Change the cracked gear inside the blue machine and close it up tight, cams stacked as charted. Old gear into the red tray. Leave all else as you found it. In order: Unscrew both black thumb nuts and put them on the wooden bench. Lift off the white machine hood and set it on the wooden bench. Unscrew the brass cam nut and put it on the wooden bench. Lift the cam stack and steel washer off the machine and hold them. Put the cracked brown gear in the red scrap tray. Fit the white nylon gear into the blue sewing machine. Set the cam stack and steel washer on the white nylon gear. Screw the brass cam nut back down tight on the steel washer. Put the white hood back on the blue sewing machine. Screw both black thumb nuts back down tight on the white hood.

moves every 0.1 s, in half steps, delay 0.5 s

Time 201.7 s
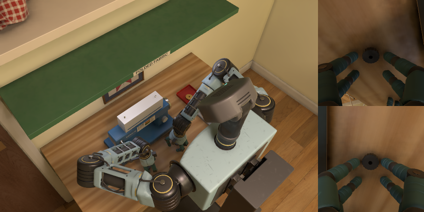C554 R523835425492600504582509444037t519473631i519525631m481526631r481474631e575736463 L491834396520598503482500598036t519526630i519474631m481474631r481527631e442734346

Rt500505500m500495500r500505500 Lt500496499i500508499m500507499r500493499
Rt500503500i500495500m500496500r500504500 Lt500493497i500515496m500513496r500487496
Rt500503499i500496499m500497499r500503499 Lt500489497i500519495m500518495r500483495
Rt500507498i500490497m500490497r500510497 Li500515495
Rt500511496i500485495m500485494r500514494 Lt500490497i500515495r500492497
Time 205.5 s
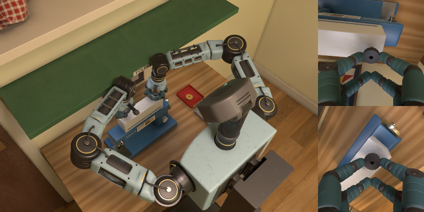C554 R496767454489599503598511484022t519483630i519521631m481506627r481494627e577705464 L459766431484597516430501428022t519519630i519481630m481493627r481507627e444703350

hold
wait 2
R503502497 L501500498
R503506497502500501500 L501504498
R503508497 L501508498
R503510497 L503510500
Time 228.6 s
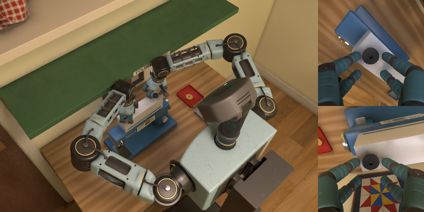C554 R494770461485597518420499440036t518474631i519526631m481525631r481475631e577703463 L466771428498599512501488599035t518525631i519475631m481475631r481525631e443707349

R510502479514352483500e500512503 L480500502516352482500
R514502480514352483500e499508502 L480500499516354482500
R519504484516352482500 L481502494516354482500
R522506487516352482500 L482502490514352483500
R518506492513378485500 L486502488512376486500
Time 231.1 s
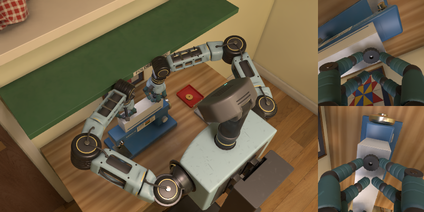C554 R494771455484599506569515429022t518481631i519519630m481506627r481493627e577706464 L461770433490598520401492487022t518520631i519481631m481490628r481509628e444705350

R511498518486648520500 L508504478487648518500t500485494i500518493m500506497r500494497
R514498515484648518500 L504504477487650518500
R517500511484648518500 L500502476487650518500t500486495
R519500508484648518500i500479492e497494497 L495502478487648518500
R521500503484648518500e495490496 L491500479487648518500
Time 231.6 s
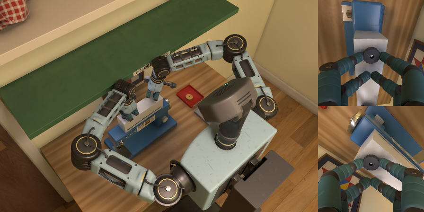C554 R493770459482597514473508404022t518482631i519519630m481505626r481493626e577704464 L466771431497599516440485579022t519520631i519482630m481493627r481507627e443706350

R521500500484648518500 L487500481486648520500
R522502495484648518500 L485500484484648518500
R521502491484648518500 L482498487484648518500
R519504487484648518500e496498499 L478498492484648518500e503494503
R514504483486648517500t501511497i499478491e494496498 L479496497484648518500t500488496i501521492
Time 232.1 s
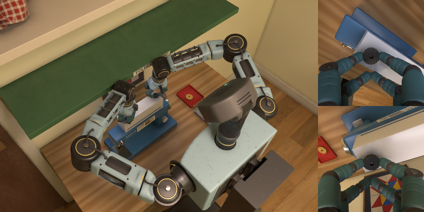C554 R496770462488597520403493475022t518483630i519520631m481505626r481493626e577703464 L466772426498600509539493592022t519519631i519481631m481493626r481506626e443708349

R511504481486648517500e497496497 L479496500486648520500
R507502480484650518500e498498499 L479496506486648520500
R504502480486650520500e500500500 L481496510486648520500
R500502479486648520500e500498500 L484496515484648518500
R496502480487648518500e498498499 L487496518486648520500
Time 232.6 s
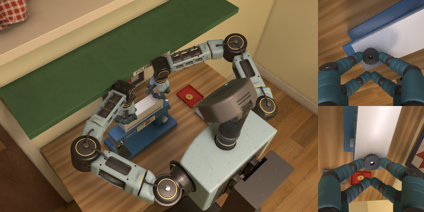C554 R501771461496598517431485571022t518483630i519521631m481505626r481493626e577702463 L463772424491600504599508512022t519518630i519480631m481493626r481506626e443708350

R493502481484648518500e497494497 L493496520486648520500
R490500484486640517500i499480491m500496498r500504498 L496498520487640518500
R492500488490602512500 L500498516491602513500
R495500493494558508500t500511497i499481493r500504499
Rm500497499r500503499
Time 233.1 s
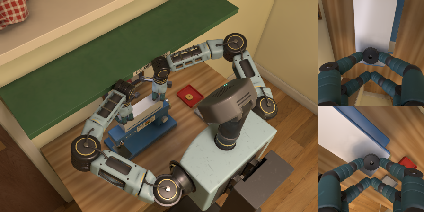C554 R501771457497599510528491596022t519482630i519520631m481505626r481493626e577701463 L458771425484598507559515421021t519518630i519480632m481493626r481506626e443707350

Ri500482493
Rt500511496i500483494m500498499r500503499
Rt500510497i500485495m500499500r500501500 L502500501500500500500i501521491
Rt500509497i500486495m500501500r500499500 Li501521491
Li501521491
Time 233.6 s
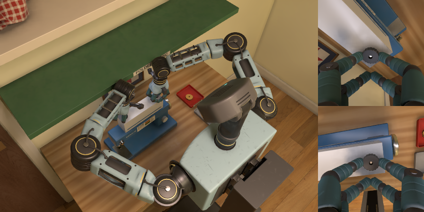C554 R499772454494600505586503551022t519481631i519519631m481506626r481493627e577700463 L457770429482598512488510401021t519518630i519480632m481493626r481506626e443707350

Rt500508497i500487496m500501500r500499500 Li501521491
R504500498500498500500t500504499i500494498 L503498500t500494498i501511496m500502499r500498499
R504498498500496500500t500501500i500499500m500499500r500501500 L503496500503496500500t500499500i500499500m500501500r500501500
R504498498501494498500t500498500i500502500m500502500r500498500 L501494498503494500500t500502500i500498500m500498500r500502500
R503498500501492498500t500496500i500504500m500504501r500496501 L501494498501490498500t500504500i500496500m500496500r500504500
R504500501503480497500t500493500i500507500m500512502r500489502 L501496496503478497500t500506500i500494500m500489502r500510502
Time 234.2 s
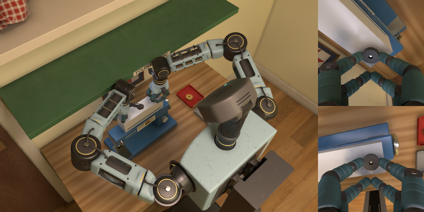C554 R499772454493600505587503550022t519481631i519519631m481507627r481492627e577700463 L457770429482598512486510401021t519518630i519481631m481493626r481506626e443707350

R507500504504460495500m500514503r500488503 L504498493504460495500t500507500i500496499m500487503r500513503
R510498506508430491500t500498500i500502500m500512503r500489503 L503498487508430494500t500502501i500498500m500487504r500513504
R512496510510398488500m500508502r500492502 L506500481510398488500r500509503
R511494515513372485500m500505501r500495501e497502500 L510500479513372485500m500494502r500506502
R508494518514360483500e496500499 L513502479514358483500
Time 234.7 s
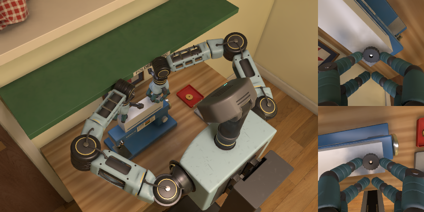C554 R500771454494600505585502553029t519478631i519522631m481510627r481489628e577700463 L457770429482598512489511401028t519522630i519478632m481491627r481509627e443707350

R506492521516354482500r500498500e496500499 L516502482514354483500
R502492520516352482500m500502500e496502499 L517504486514352483500e500500503
R497492519516352482500e497502500 L522504490516352482500m500499500r500501500e502500501
R493494518516352482500e497502500 L524504494516352482500e502500501
R489496517516352482500e497504500 L524506497516352482500
